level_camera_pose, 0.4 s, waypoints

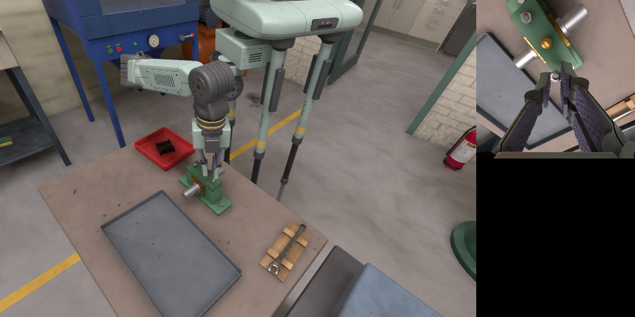R -34 475 455, 0 100 -1, 99 1 16, 12. Base. Camera 620, 6 69 73, 100 -8 0
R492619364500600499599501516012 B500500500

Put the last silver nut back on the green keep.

R494622365500600500595500532008
